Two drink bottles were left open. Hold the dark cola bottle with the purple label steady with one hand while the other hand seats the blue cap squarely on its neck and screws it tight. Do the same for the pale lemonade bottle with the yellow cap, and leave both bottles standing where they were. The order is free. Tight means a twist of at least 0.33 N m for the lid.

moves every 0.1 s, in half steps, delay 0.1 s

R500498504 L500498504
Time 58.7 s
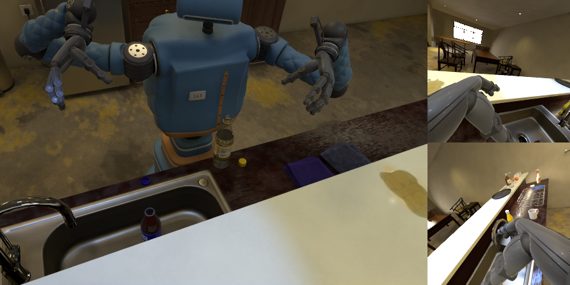C546 R435622403560555441424515436096t517487622i529606624m506607625r482607621e369639476 L569625427428561465463509592096t517513622i529394624m506393625r482393621e627663497

hold
Lr501511502
Lr504542495
R500496502 Lr505563468
Lr504552450
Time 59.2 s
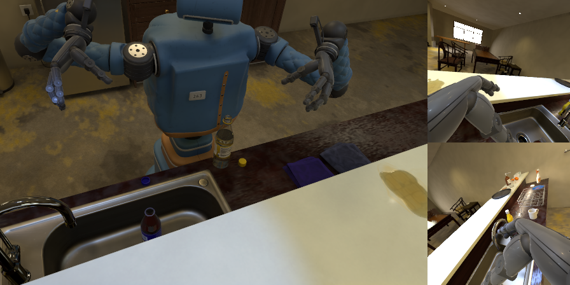C546 R435622403560555441424515436096t517487622i529606624m506607625r482607621e369639476 L568625427428561465463509592096t517513622i529394624m506393625r485422621e627663497

Lr501524456
Lr500505478
Lr500501493
Lr500500495
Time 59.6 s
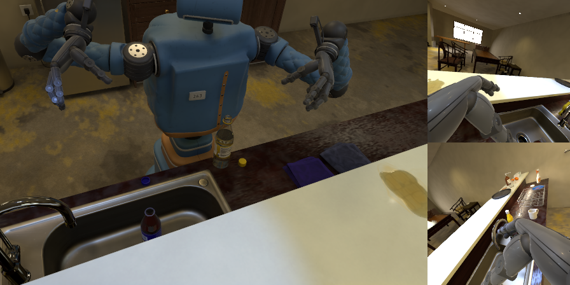C546 R435622403560555441424515436096t517487622i529606624m506607625r482607621e369639476 L569625427428561465463509592096t517513622i529394624m506393625r487461571e627663497

Rm500498500 Lr500499496
Rm500481499r501490501
Rm500456486r504458495
Ri500499500m500445464r505437468
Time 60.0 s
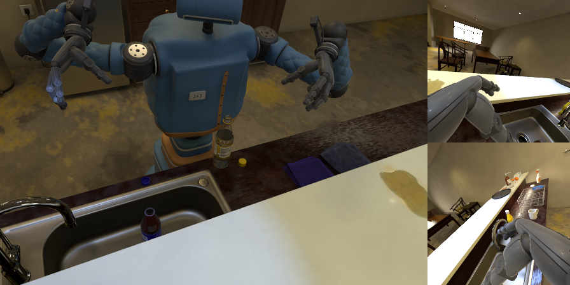C546 R435622403560555441424515436096t517487622i529606624m506595624r483600622e369639476 L568625427428561465463509592096t517513622i529394624m506393625r487460567e627663497

Rm500458457r504448448
Rm500481469r501476454
Rr500496476
Rm500498494r500500492
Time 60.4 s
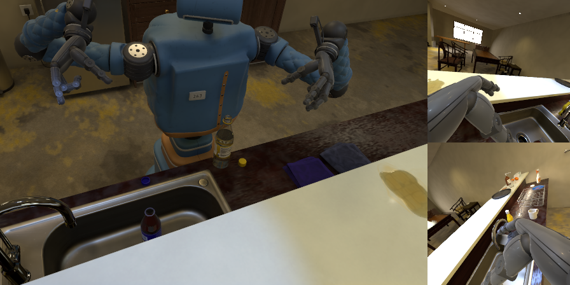C546 R435622403560555441424515436071t517487622i529605624m506544581r487540571e369639476 L568625427428561465463509592096t517513622i529394624m506393625r487460567e627663497

Rm500500495
hold
L496496504500500502500
L490492506500502506500
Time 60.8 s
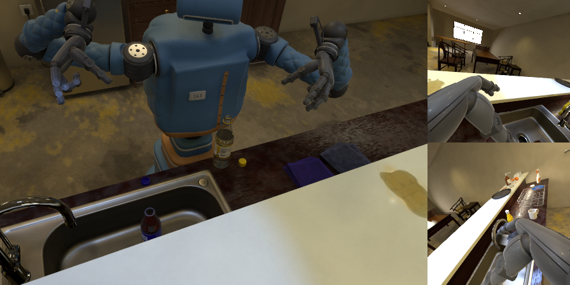C546 R435622403560555441424515436071t517487622i529605624m506544575r487540567e369639476 L568625427428560465463509592096t517513622i529394624m506393625r487460567e627663497

L484490508502504510500e502496502
L476488509504504514500e504492504
L470486513504504518500e502492502
R500498504 L464484517507506522500e502492500
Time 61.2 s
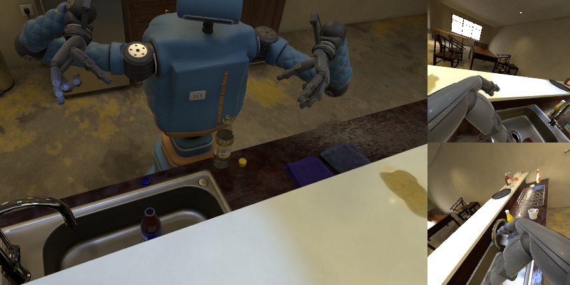C546 R435622403560555441424515436071t517487622i529605624m506544575r487540567e369639476 L564623428422555469464503593096t517513622i529394623m506393625r487460567e627662497

L460482519509508526500e502490500
L456478521513508530500e502488500
L453476525515510532500e502484502
L449476529519510536500e502484502
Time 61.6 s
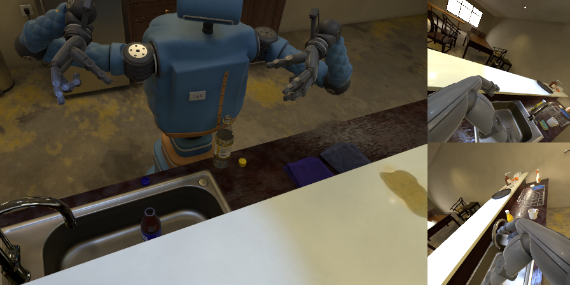C546 R435622403560555441424515436071t517487622i529605624m506544575r487540567e369639476 L554619432411539477471489595096t517513622i529394623m506393625r487460567e627659497

L447476531525510539500e502484502
L447474533529512541500e502484502
L447474535533512543500e502484502
L449474539539512545500e504478506
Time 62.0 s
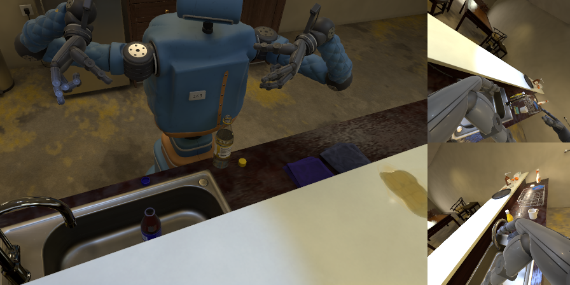C546 R435622403560555441424515436071t517487622i529605624m506544575r487540567e369639476 L543613438402517489484466593096t517513622i529394623m506393625r487460567e628655498

L451472539545512547500e504478506
L455472539551510547500e502478504
L459474537559510547500e502480504
L463474535565510548500e502478506
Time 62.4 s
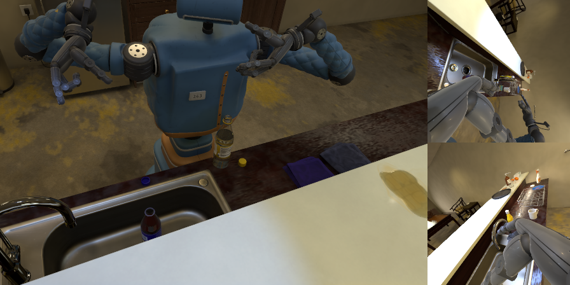C546 R435622403560555441424515436071t517487622i529605624m506544575r487540567e369639476 L530606447402480497512431572096t517513622i529394623m506393625r487460567e629650499

L465474533569510548500e502476508
L471476527573510546500e502476508
L474480521579508544500e502476508
L478484517585508544500e502478508
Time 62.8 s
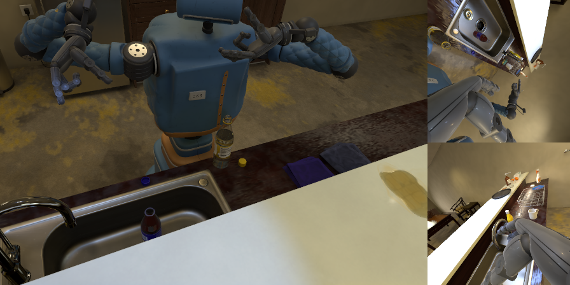C546 R434622403560555441424515436071t517487622i529605624m506544575r487540567e369639476 L523600453415450484546415525096t517513622i529394623m506393625r487460567e630644501

L482484512587506544500e502480508
L486488506589506544500e502478510
L490494500593506544500
L494498494595504544500
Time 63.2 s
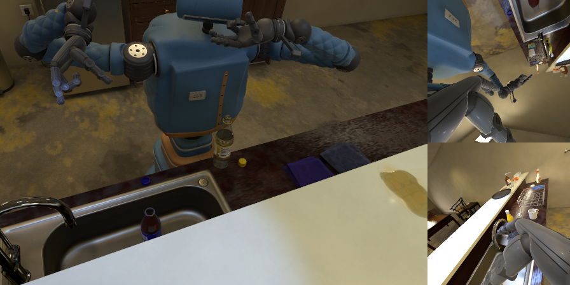C546 R435622403560555441424515436071t517487622i529605624m506544575r487540567e369639476 L520597453432446450572438469096t517513622i529394623m506393625r487460567e630639503

L498500492593502544500
L500506490593502544500
L502510486593502544500
L506512482591500544500
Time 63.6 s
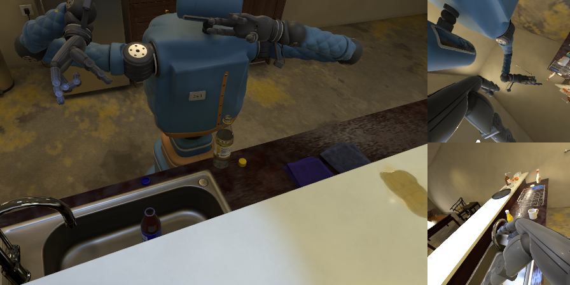C546 R435622403560555441424515436071t517487622i529605624m506544575r487540567e369639476 L520599449445475420582501443096t517513622i529394623m506393625r487460567e631633507

L510514482589496546500
L514516482587494546500
L516518480581494546500e498480514
L517520478577492546500
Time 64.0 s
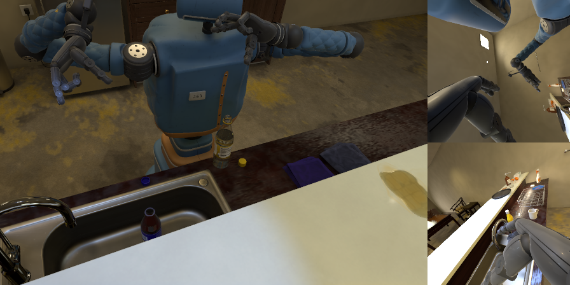C546 R435622403560555441424515436071t517487622i529605624m506544575r487540567e369639476 L522605443450515415572562468096t517513622i529394623m506393625r487460567e631629510

L520522480573488546500
L524524479569486546500e500486514
L526524479565484544500e500482516
L528524481559484543500e500486514
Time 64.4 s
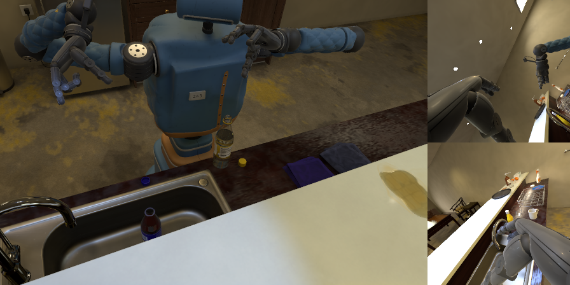C546 R435622403560555441424515436071t517487622i529605624m506544575r487540567e369639476 L526610439447539424549587511096t517513622i529394623m506393625r487460567e631625513

L528526483553482541500e500492510
L528526485549482539500e500492510
L528524485543482537500e500488512
L528522489537482533500e498486512
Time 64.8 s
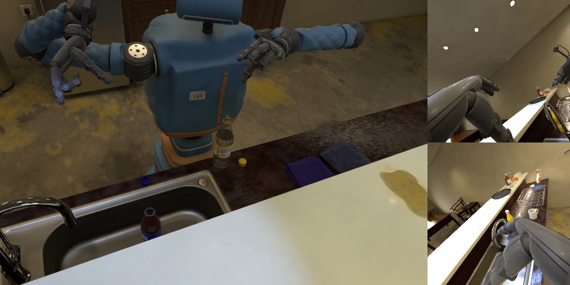C546 R435622403560555441424515436071t517487622i529605624m506544575r487540567e369639476 L533618434441551438512582556096t517513622i529394623m506393625r487460567e631623516

L526520491533482529500e500492508
L524518493529484525500e500496506
L520518496525486521500e498496504
L518514498518488518500e498494506
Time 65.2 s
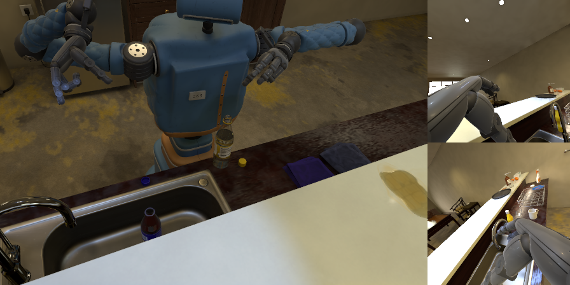C546 R435622403560555441424515436071t517487622i529605624m506544575r487540567e369639476 L538623432437553443487565574096t517513622i529394623m506393625r487460567e631621518

L514510498514490514500e498496502
L512506500510492510500e500498502
L508504502506494506500e500494504
Le500500500
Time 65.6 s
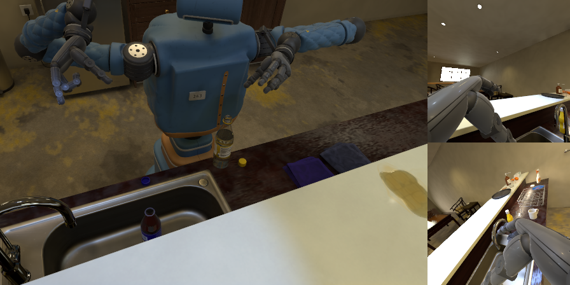C546 R435622403560555441424515436071t517487622i529605624m506544575r487540567e369639476 L541625431436552444475556579096t517513622i529394623m506393625r487460567e631620519

hold
hold
L500496502500500500500
hold
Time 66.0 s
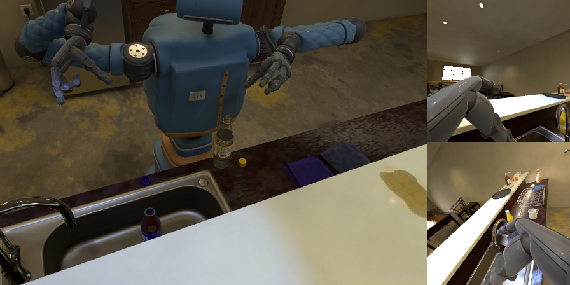C546 R435622403560555441424515436071t517487622i529605624m506544575r487540567e369639476 L541626431436552443474555580096t517513622i529394623m506393625r487460567e631620519

R502502504498496502500t500505502i499490502 Lt500495502i499505501m500506500
R504508502496486506500t500511502i498484502 Lt500489502i499511501m500511500
R506514502496478510500i499485501 Lt500489502i499511501m500512500
R508520504496472512500t500510500i499489499 Lt500489500i499512500m500512500
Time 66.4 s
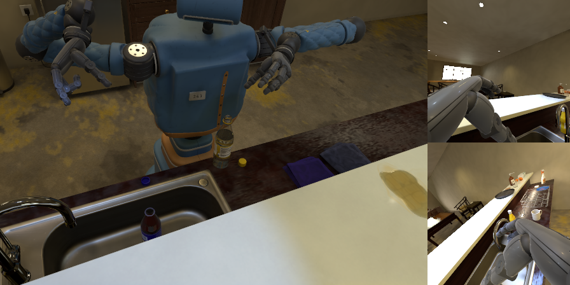C546 R435623403562556445429511431057t517494624i528593626m506544575r487540567e369640478 L541626430436552443474555580087t517505624i528403625m506401625r487460567e631620519

R508524502494468514500t500511500i499490500 Lt500490500i499512500m500512500
R510526502494466514500t500511500i499490500 Lt500491500i499511500m500512500
R510526502494468514500t500512500i500495500 Lt500489500i499510500m500512500
R510524502494468514500t500506500i500499500 Lt500490500i500504500m500505500
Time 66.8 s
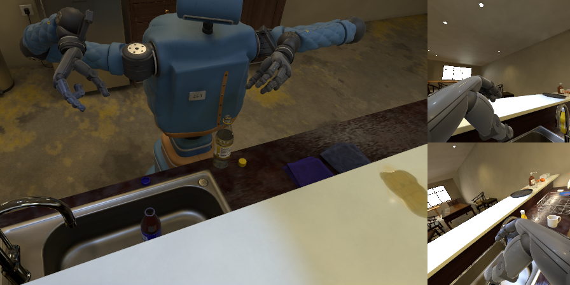C546 R437630404568561459447502415038t517507624i527580625m506544575r487540567e368645485 L541626431436552443474555580061t517494624i527417625m506416625r487460567e631620519

R510524502494466514500t500505500i499493499m500500499r500501499 Lt500497500i500501500m500501500
R510524502494466514500t500498500i500498500m500499500r500501500 Lt500495499i500505499m500504499r500500499
R510524502494468514500t500502500m500500501 Lt500500499i500502500m500502500r500500499
R512524502494468514500t500503500m500500501 Lt500498500i500502500m500502500
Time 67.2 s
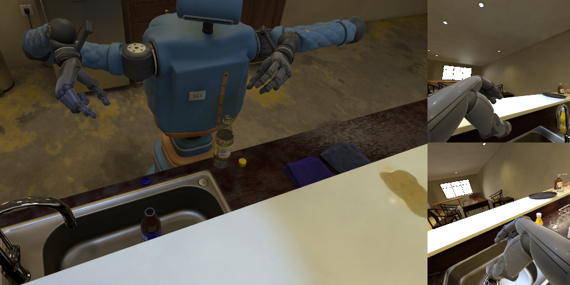C546 R440636404570567474471494405031t517512624i526576625m506544575r487541567e367648488 L541626430436552443474555580047t517486624i526422624m506421624r487460566e631620519

R512524502492468514500t500507499i499492499m500500499r500500499 Lt500489499i500505500m500505499r500500498
R512524502492468514500t500501500i500501500m500500499r500499500 Lt500499500i500500501m500501500r500500501
R512524502494468514500t500501500i500502500 Li500499500m500499500
R512524502494466514500t500499500
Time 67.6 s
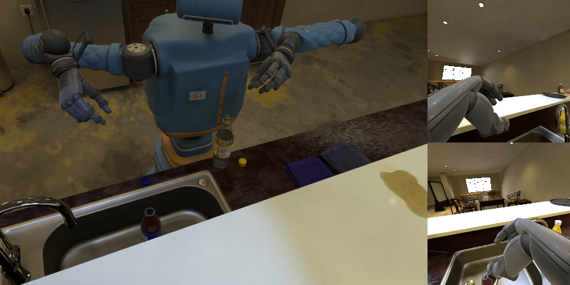C546 R442642404567573488496487401027t517516624i526574625m506544574r487540566e367650487 L541626430436552443474555580040t517481623i526424625m506424624r487460566e631620519

R512524502494466514500i500501500m500500501
R512524502494468516500
R512524502494468516500
R514524504494466514500
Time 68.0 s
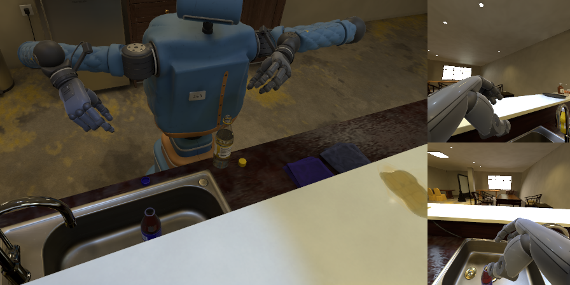C546 R445649404560580501523484404028t517516623i526577625m506544575r487540567e367651482 L541626430436552443474555580046t517484623i526422625m506422624r487460567e631620519

R514524504494466514500
R512524502494468514500
R514524502494468514500
R514524504494468514500
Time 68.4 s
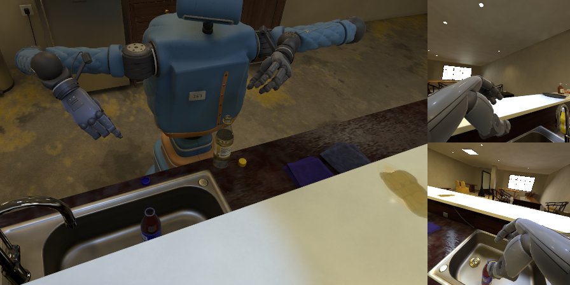C546 R447655404549586512548484414028t517515623i526577625m506544575r487540567e368651476 L541626430436552443474555580046t517484623i526422625m506422624r487460567e631620519

R514526504492468514500
R514526504494468514500
R514530506494468514500
R516538510492466512500
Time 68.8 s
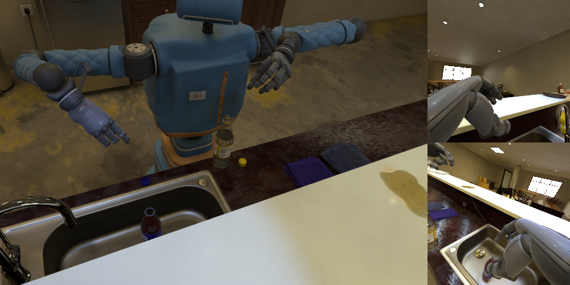C546 R449661405537591518567486427028t517515623i526577625m506544575r487540567e370651469 L541626430436552443474555580046t517484623i526422625m506422624r487460567e631620519

R518548516488466510500
R519558522488468508500
R519562524488468508500
R519564524486468508500
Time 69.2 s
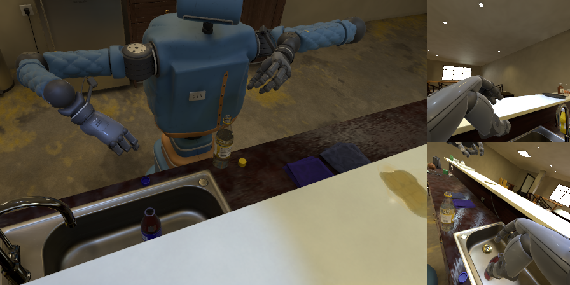C546 R453674408524595519586488451028t517515623i526577625m506544575r487540567e371651465 L541626431436552443474555580046t517484623i526422625m506422624r487460567e631620519

R521564524486468508500
R521564524488466508500
R519564524488466508500
R519564524488468508500
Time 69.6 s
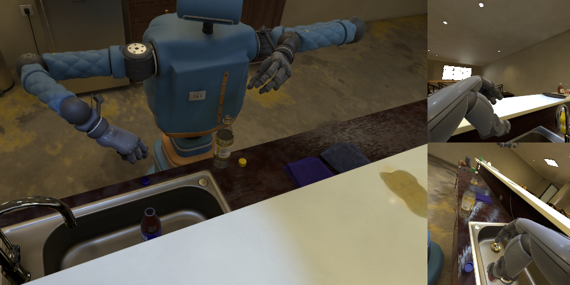C546 R457689413513598514597490476028t517515623i526577625m506544575r487540567e372651463 L541626430436552443474555580046t517484623i526422625m506422624r487460567e631620519

R519564524486468508500
R519564524486466506500
R519562524488468506500
R517560524488470508500
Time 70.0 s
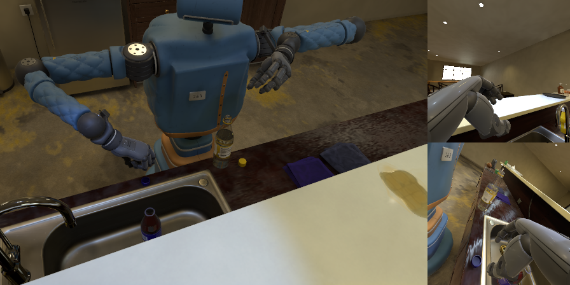C546 R461704417505600507600495502028t517515623i526577625m506544575r487540567e374652458 L541626430436552443474555580046t517484623i526422625m506422624r487460567e631620519

R514550520490474506500
R510534514494482504500
R506518508496490502500
hold
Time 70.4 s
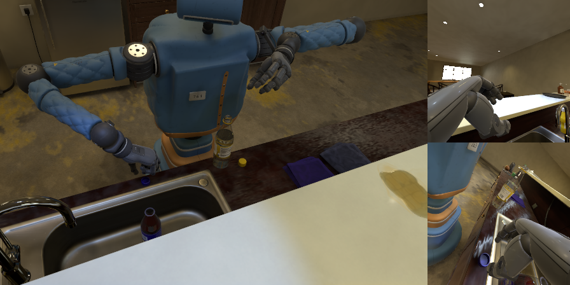C546 R463715420500600501598500519028t517515623i526577625m506544575r487540567e376653452 L541626430436552443474555580046t517484623i526422625m506422624r487460567e631620519

hold
hold
hold
hold
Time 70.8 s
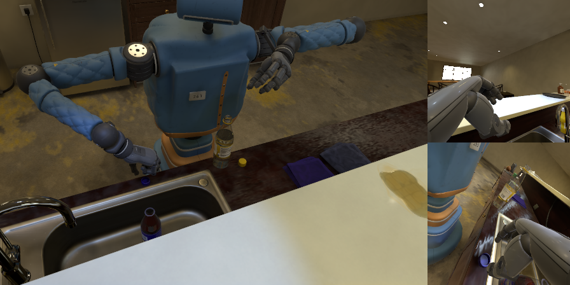C546 R463715420500600500598500520028t517515623i526577625m506544575r487540567e377654452 L541626431436552443474555580046t517484623i526422625m506422624r487460567e631620519

R500494504 L502496506
hold
hold
L500496504
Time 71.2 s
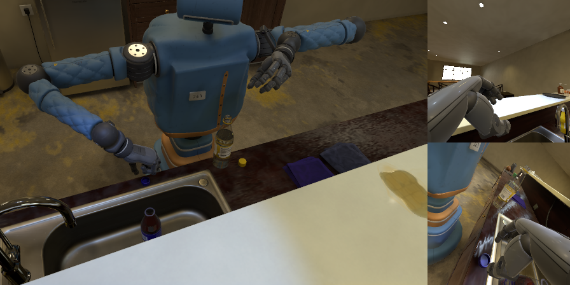C546 R463715421500600500598500520028t517515623i526577625m506544575r487540567e376653452 L541626431436552443474555580046t517484623i526422625m506422624r487460567e631620520

hold
R500502502
R498520502
R496542500 L500498502
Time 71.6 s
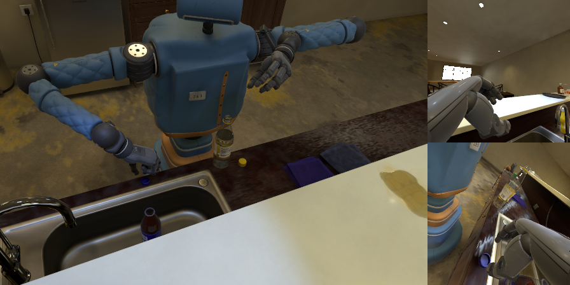C546 R463716421500600500598500520028t517515623i526577625m506544575r487540567e376653452 L541625431436552443474555580046t517484623i526422625m506422624r487460567e631619520

R496550498
R496546500
R498528502
R500514502
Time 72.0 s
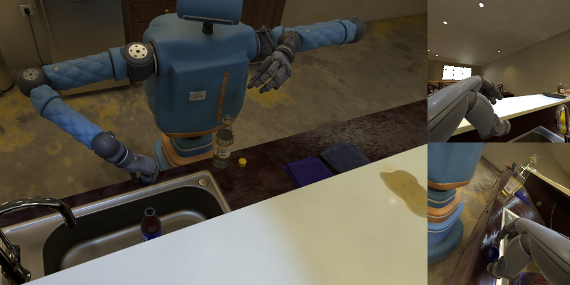C546 R462726420500600501598500520028t517515623i526577625m506544575r487540567e377655450 L541625431436552443474555580046t517484623i526422625m506422624r487460567e631620520

hold
hold
hold
Rt500505500i500495500
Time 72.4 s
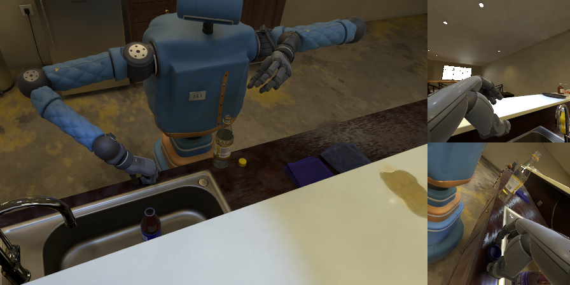C546 R462727420500600500598500520028t517515623i526577625m506544575r487540567e378655450 L541625431436552443474555580046t517484623i526422625m506422624r487460567e631619520

hold
Rt500505500i500495500
Rt500504500i500496500
Rt500504500i500496500
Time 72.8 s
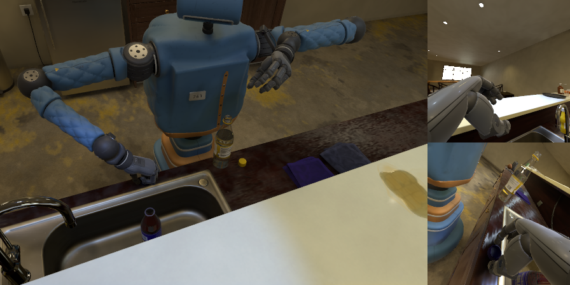C546 R462727420500600500598500520021t517520623i526572625m506544575r487540567e378655450 L541625431436552443474555580046t517484623i526422625m506422624r487460567e631619520

Ri500496500
Rt500504500i500496500
Rt500504500i500496500
Rt499500500i500499500
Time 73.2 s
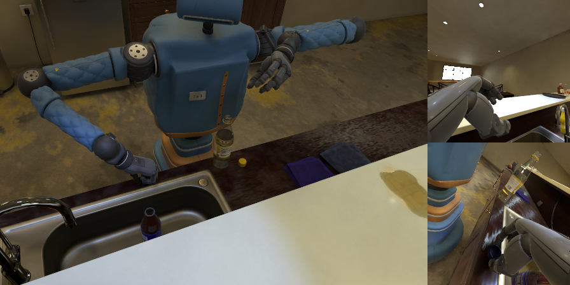C546 R462727420500600500598500520015t517524624i525568625m506544575r487540567e378655450 L541625431436552443474555580046t517484623i526422625m506422624r487460567e631619520

Rt500505499i499494499m500500499r500500499
Rt501511497i499489496m500500497r500500497
Rt502516496i499485495
R500490502m500500497r500500497 L500498502
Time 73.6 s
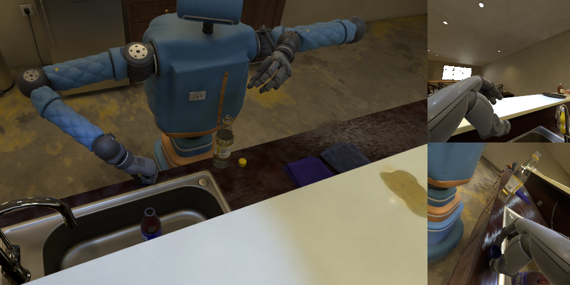C546 R462727420500600500598500520013t516525623i525566624m506544573r487540565e378655450 L541625431436552443474555580046t517484623i526422625m506422624r487460567e631620520

R500478502t503516497i499486496m500500497r500500497 L496500500
R504466502504504502500m500500497r500500497 L494502498
R508464500512510504500m500500497r500500497 L492504496
R514466496518514506500 L492506496
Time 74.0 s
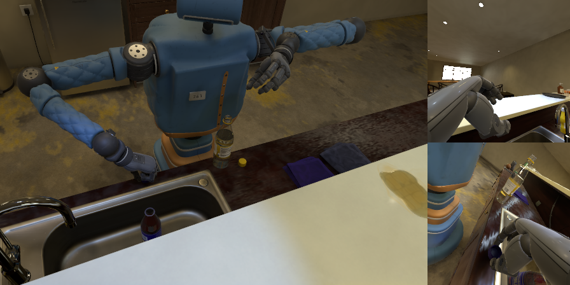C546 R463722420499600503598500517012t515526623i525566625m506544570r487540561e377655450 L540626430436552443474555580046t517484623i526422625m506422624r487460567e631620518

R518470494524518507500t504514496i499484495m500500497r500501497 L492506494
R522474493526520507500 L492504494
R522476493528520507500m500500497r500501498 L492504496
R520476494528520507500 L492504496
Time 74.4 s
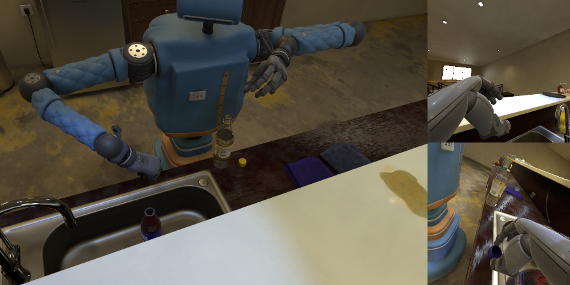C546 R467717419496597522600503504012t515526623i525566625m506544567r487541558e380656445 L538628428436552443474555580046t517484623i526422625m506422624r487460567e630620515

R520476494528520507500t504515496i499485495m500501498r500501499 L492504496
R520476496528522505500 L492504496
R520476496526522505500 L492506494
R520476494526520507500 L492506494
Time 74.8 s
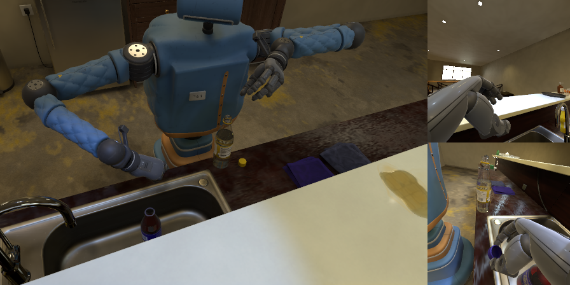C546 R471712418496590544599509489013t516526623i525566625m506545564r487542557e385657439 L536629427436552443474555580046t517484623i526422625m506422624r487460567e628621512

R520476494528520507500 L492504496
R520478496528520507500 L492504496
R520478496528520507500 L490504496
R520478496528522507500 L492504496
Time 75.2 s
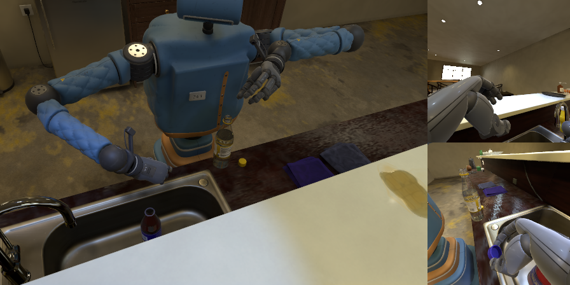C546 R476707417500578562595519477013t516526623i525566625m506545564r487542557e389658435 L534631425436552443474555580046t517484623i526422625m506422624r487460567e627622509

R518478496526522507500 L492506496
R518478496526520507500 L492506496e492502486
R518478496528520507500 L492504494e494500488
R518478496528520507500 L492504494e494504486
